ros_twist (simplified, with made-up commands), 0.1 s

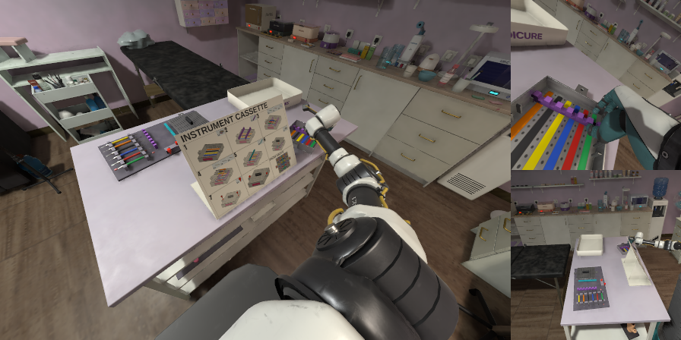R 425 -786 39, 19 -12 -98, 23 -96 16, 11, tips 15 28 124, 15 65 126, 7 43 73, -10 40 63, -22 39 58. Base. Head -40 45. Camera 89 -59 553, 49 -45 -75, -64 -77 4

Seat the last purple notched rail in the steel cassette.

twist: {linear: {x: -0.018, y: -0.025, z: 0.192}, angular: {x: 0.06, y: 0.07, z: -0.09}}
gripper: {position: 0.009}
thumb: {thumb_x: -0.001, thumb_y: 0.029, thumb_z: -0.010}
index: {index_x: 0.003, index_y: -0.033, index_z: -0.011}
middle: {middle_x: -0.009, middle_y: 0.006, middle_z: 0.003}
ring: {ring_x: 0.000, ring_y: 0.000, ring_z: 0.018}
little: {little_x: 0.010, little_y: 0.000, little_z: 0.003}
cmd_vel: {linear: {x: 0.000, y: 0.000}, angular: {z: 0.00}}
head: {pan: 0.00, tilt: 0.00}
